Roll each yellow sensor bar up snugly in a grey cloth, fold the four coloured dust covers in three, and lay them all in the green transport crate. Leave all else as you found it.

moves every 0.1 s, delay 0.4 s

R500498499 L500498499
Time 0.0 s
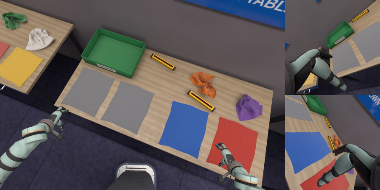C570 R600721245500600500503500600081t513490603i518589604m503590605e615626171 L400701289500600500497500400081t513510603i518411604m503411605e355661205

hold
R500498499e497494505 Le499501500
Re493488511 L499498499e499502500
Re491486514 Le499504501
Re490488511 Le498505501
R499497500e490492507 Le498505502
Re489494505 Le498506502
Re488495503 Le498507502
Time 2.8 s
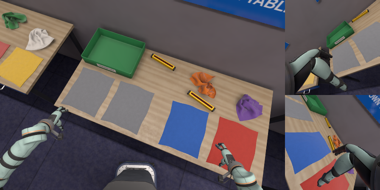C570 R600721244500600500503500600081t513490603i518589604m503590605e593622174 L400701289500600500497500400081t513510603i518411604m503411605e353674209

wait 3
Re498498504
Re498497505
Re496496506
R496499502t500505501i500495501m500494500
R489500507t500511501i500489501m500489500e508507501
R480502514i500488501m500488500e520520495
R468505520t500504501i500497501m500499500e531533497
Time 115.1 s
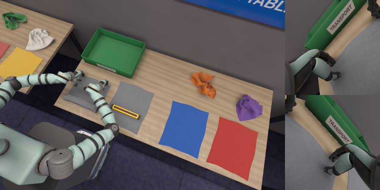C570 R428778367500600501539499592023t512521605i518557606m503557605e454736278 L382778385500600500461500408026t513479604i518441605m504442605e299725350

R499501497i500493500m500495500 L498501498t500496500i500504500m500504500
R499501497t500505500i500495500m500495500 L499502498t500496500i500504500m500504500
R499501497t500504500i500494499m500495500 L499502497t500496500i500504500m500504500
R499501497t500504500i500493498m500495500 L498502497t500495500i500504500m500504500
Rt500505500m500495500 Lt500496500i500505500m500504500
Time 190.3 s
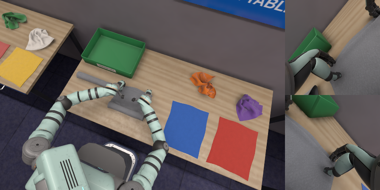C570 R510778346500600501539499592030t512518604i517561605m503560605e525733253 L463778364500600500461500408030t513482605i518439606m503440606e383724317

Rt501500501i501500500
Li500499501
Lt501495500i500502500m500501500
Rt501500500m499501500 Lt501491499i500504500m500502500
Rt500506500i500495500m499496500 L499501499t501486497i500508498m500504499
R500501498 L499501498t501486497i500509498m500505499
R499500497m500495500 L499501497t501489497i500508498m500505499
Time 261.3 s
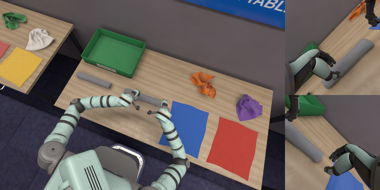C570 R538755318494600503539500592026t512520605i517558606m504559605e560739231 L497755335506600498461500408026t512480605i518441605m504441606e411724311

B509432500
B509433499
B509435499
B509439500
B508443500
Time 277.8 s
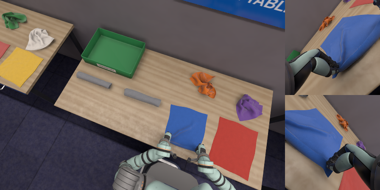C570 R588771252498600495540505592000t512531604i518535603m504541605e629757186 L540771270498600496461495408000t512468605i520460605m504459605e474766225

Le479489542
Le478484549
L500499499e481479551
Le484474552
Le487469552
Le492464552
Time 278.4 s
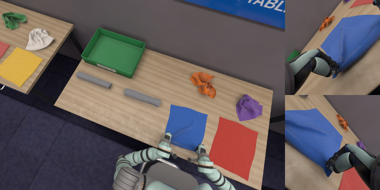C570 R588771252498600495540505592000t512531604i518535603m504541605e629757186 L540771270498600496461496408000t512468604i520460605m504459605e467762241

L500498499498501500500e496460551
Le501457548
L499499499e505457542
Re515490510 Le505471526
Re530477521
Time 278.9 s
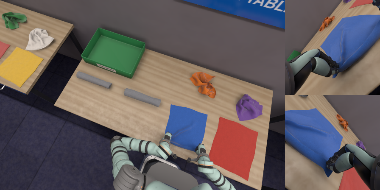C570 R588771252499600495540505592000t512531604i518535603m504541605e629757186 L540771270498600497461496408000t512468604i520460605m504459605e461744269

Re534469527 L500498499
Re532465529
Re528462530
Re524459531
R500497499e518462527 L500498499
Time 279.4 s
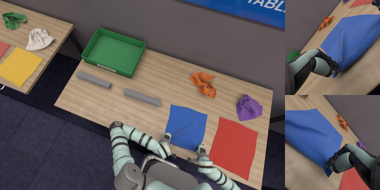C570 R588771252499600495540505592000t512531604i518535603m504541605e639749193 L540771270498600496461495408000t512468604i520460605m504459605e463732280

R500495498499500501500e510477516 L500495499
R500493497e504490506 L499492499499500500500
R500490497498500501500 L499490499
R499487497497499501500 L500488500498500501500
R499487497497499501500 L500487500497500501500
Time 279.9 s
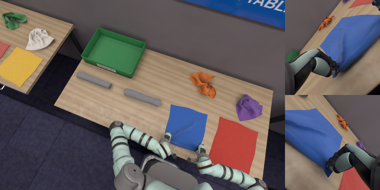C570 R589771252499600495540505592000t512531604i518535603m504541605e649733205 L540771270498600495461495408000t512468604i520460605m504459605e463732280

R500487497498500502500 L499487500497500501500
R500487498498500502500 L499487500497500501500
R500487498497500501500 L500487500497500501500
R500487498496500501500 L500487501497500502500
R500487498496500502500 L500487502497500502500
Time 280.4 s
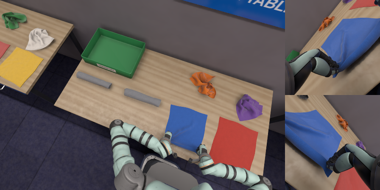C570 R588766251497600492539509592000t512531604i518535603m504541605e651728208 L540766270497600492461491408000t512468604i520460605m504459605e464730282

R500487498496500502500 L500487502496500502500
R500488498496500501500 L500488501496500502500
R500490499497500501500 L500490501497500501500
R499493499497500501500 L500493501497500501500
R499496499 L500495500
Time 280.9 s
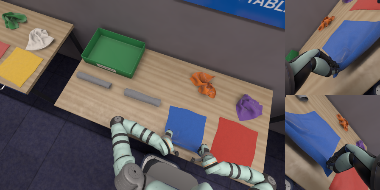C570 R589759250493599485538516591000t512531604i518535603m504541605e653721212 L540759271494599485461484409000t512468604i520460605m504459605e466722287

hold
hold
hold
hold
R501499502 L500500501
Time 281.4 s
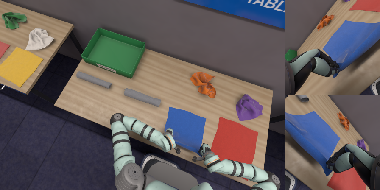C570 R589756249492598481538521590000t512531604i518535603m504541605e654718214 L540756272492598480461479410000t512468604i520460605m504459605e466719289

R502500505498500501500 L501501504498500501500
R503501508497501502500e499506497 L502502507497500502500
R504502511496501502500e498507498 L503502509496500502500
R504502512496500502500 L503503509496500502500
R504503512496500502500 L503504510496500501500
R503504511496500501500 L503505509496500501500
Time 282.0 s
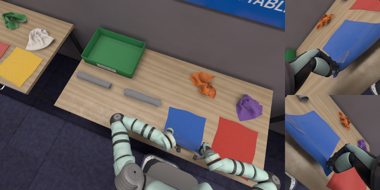C570 R589756252490597478538524589000t512531604i518535603m504541605e654719213 L540757274490597478462476411000t512468604i520460605m504459605e466719289

R503504511497500501500 L503504509496500502500
R503504511497500502500 L503505509496500502500
R504505511496500502500 L503505508497500501500
R503506510496500502500 L503506508497500501500
R503506510497500501500 L503507509496500502500
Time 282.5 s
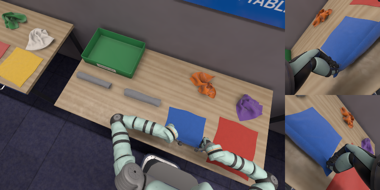C570 R591759258487595470538532587000t512531604i518535603m504541605e653720213 L542759278487595470463468413000t512468604i520460605m504459605e466720288

R503507510497500501500 L503507508496500502500
R503507509497500502500 L503507508497500501500e504508496
R503508509497500502500 L502508508497500501500e504509496
R502508509497500501500 L502508507497500501500
R502508509498500501500 L503508507498500501500
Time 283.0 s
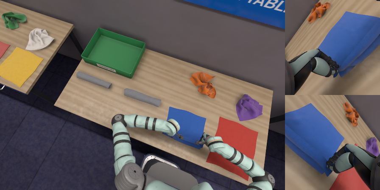C570 R593762264484592463536540584000t512531604i518535603m504541605e651722214 L544763284484591463464459416000t511468604i520460605m504459605e468722288

R503508508498500501500 L503507508498500501500
R503508508 L503507507498500501500
R503508508499500500500e492508502 L502508507
R503509507498500501500e492509502 L502508507499500500500
R502509507 L502507506499500501500
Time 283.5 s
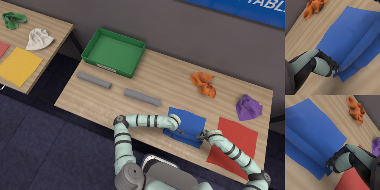C570 R595768270481588457535547581000t512531604i518535603m504541605e647725216 L545769289481588457465453419000t511468604i520460605m504459605e470726287

R502506506 L502506505499500501500
R501504504500500500500 L502504503
hold
R500499499 L500499499
hold
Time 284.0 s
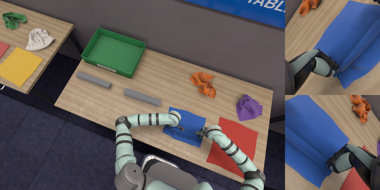C570 R597773274480587455534549580000t512531604i518535603m504541605e644729217 L547774293480587454466450420000t511468604i520460605m504459605e473728286

hold
Rt503515495
Rt502509497i499500500m499500499 Lt502489496i497505497m500501498
Rt501498500i500512502m499509500 Lt502501499i498494500m499491500
Rt501491501i501521503m499511500 Lt501510500i498484501m499484501
Rt501488501i500515501m500515500 Lt502513500i499484500m499485500
Rt501491501i500514501 Li499486500m500490500
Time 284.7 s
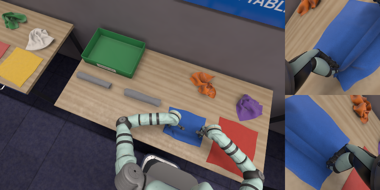C570 R597774275480587455534550580000t512531604i518535603m504541605e644729217 L547774293480587454466450420000t511468604i520460605m504459605e473728286

Lt500505501i499494500m500497500
Lt500501500
hold
Li500501500
hold
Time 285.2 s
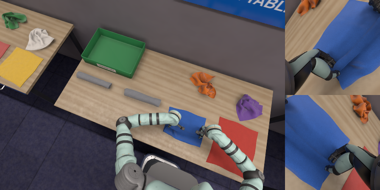C570 R597774275480587455534549580022t513522605i518555606m504557605e644729217 L547774293480587454466450420024t513479604i518443605m503442605e473728286

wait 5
R501498502 L501498502
R502497506 L502497505501500499500
R503496508502500499500 L503495508502500499500
R504494510503500498500 L504493510503500499500
R505491510504500498500 L505491511504500498500
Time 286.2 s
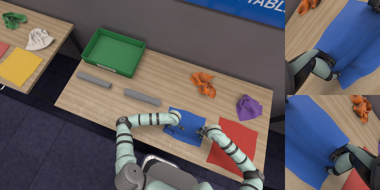C570 R597774275480587455534550580025t513521605i518558606m504558605e644729217 L547774293480587454466450420024t513479604i517443605m503442606e473728286

R504489509506500498500 L504490510506500497500
R503488507507500497500 L503488507507500497500
R502487504507500497500 L502486503507500497500
R501486501508500497500 L500486501508500497500
R499486498509500496500 L500486498509500496500e495501498
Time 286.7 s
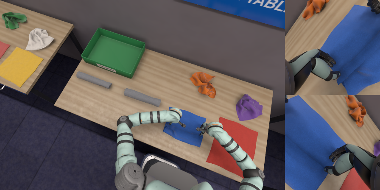C570 R600771281483590460536543583025t513521605i518558606m504558605e644727219 L550771299483590460464457417024t513479604i517443605m503442606e474727287

R498485496509500496500 L499485496509500496500e494502497
R498484495509500496500 L498485496509500496500
R498487495508500497500 L498487496508500497500
R498491495506500498500 L498490496506500498500
R499494497503500499500 L499494497
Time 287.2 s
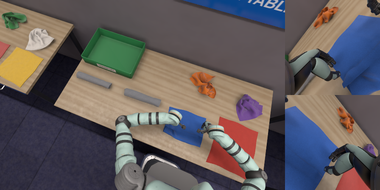C570 R600764282489596475538527588025t513521605i518558606m504558605e646726218 L550764300489596475462473412024t513479604i517443605m503442606e472726287

R499497498 L500497498501500499500
hold
hold
R497500496502500499500t500504500i500495500m500498501 L499500496501500499500t500499500i500503500m500504499
R495502493503500499500t500506500i500494500m500496501 L499502493502499498500t500496500i500505500m500505499
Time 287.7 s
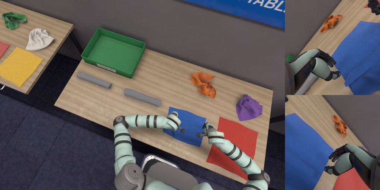C570 R600760281493598484539518590025t513521605i518558606m504558605e647725216 L550760299493598484461483410024t513479604i517443605m503442606e469726286

R493504491505500500500t500505500m500495500 L499504489503499497500
R491506489506500500500t500503499i500496499m500499499 L499506487504500496500
R490507488506500500500t500507498i499495498m500497499 L498507487504500495500t500501500m501500500
R490508489506500500500t500501500i500500499m500498500 L498508487504500496500t500496499i500505499m500502500
R491509489506500500500i500502500 L499509487504500497500t499500500i500501500m500499500
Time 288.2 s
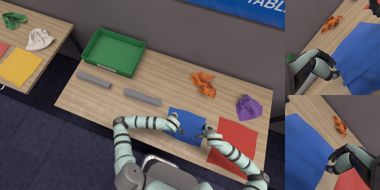C570 R598762279494599488539513591016t513525605i518553606m504555606e647727214 L550762297497599487461487409017t513476604i517446605m503447605e468728285

R492509489505500500500t500497501 L499509488504500497500t500495499i500504499m500501500
R493509490505500500500 L499509489504500497500t500501501i500498501
R493510491505500499500 L499510489504500497500t500499500i500501500
R493511492504500499500 L499511489504500498500t501494498i500504498m500503499
R494511493503500499500 L499511491503500498500t500500501i500499500m500500501
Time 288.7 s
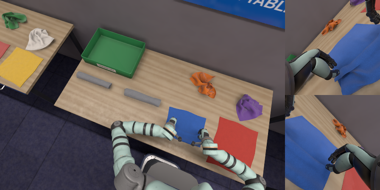C570 R593766274494600499539504592012t513528604i518551605m504552605e647732210 L549766291503600494461496408013t513474604i517450605m503447605e465733281

R496509494503500499500 L500509493502500499500t500501501
R497507496502500499500 L500506495502500499500
L500503497m500499500
Li500499500
R500499499 L499499499
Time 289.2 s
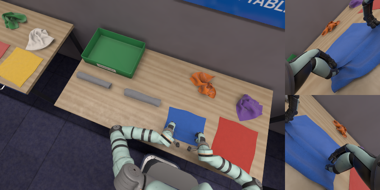C570 R589773270496600507539496592013t513526605i518552605m504552605e645739204 L549773286508600501461504408010t513472604i517450605m504448605e462739275

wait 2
R500500499 L500501499
R500503499 L500504499
R500506498501501500500 L500506499
R499506498 L500506499
R499504499 L499504499501500500500
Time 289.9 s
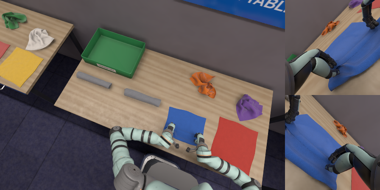C570 R589774270496600507539495592013t513526605i518552605m504552605e644739204 L549774286508600502461505408013t513473605i517448605m504448605e462740274

hold
hold
L500500499
hold
hold
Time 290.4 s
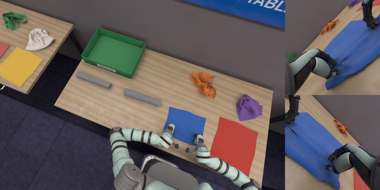C570 R589777270496600508540494592013t513526604i518552605m504552605e644740203 L549777286508600502461506408013t513473605i517448605m504448605e462740273

R501500501t500496500i500503500m500504500 L500500501t499504500i500497500m500497500
R502500503t500489500i500509500m499511500 L501500503t499511499i500491500m499490500
R502500504t500481500i500514501m499519500 L501500503t499518499i500486500m499482500
R501500503t500475498i500517500m499523499 L501500503t500525498i500483500m499476499
R501500502t500473498i500514500m500524498 L501500503t500526498i500484500m500475499
R501500502t500477497m501509500 L501500502t500523497i500490500m500480498
R501500502t500484498m501499501 L501500501t500516498m501496500
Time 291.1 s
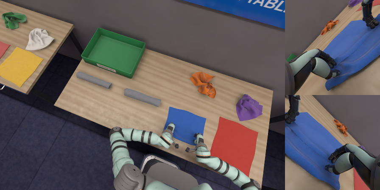C570 R590777270496600508540494592023t513522604i518557605m503558605e644740203 L549777287508600503461506408022t513478604i518443605m503444605e462740273

R501500502t500492498 L501499501i500499500m501506501
R501499502t500499500 L501498502t501502500m500509502e502497504
Rt500503501m500498500 L501498502t501497501m500506501e502496504
R501499502t499506501 L501499502t500491502
R501499502t500508501 L501499502t500489502
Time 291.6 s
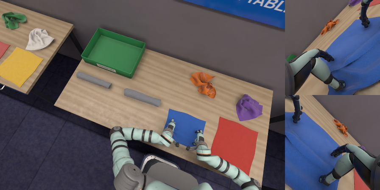C570 R590778272496600508540495592070t513493602i518573605m504577605e644739204 L550778288508600502461505408073t512507602i518426605m503418604e463740274

R501499502t500509501 L501499502t500489502
R501499503t500508500 L501500503t500491501
Rt499506500 L501500503t499492501
R501500501t499504500
Rt499503500 Lt499493501
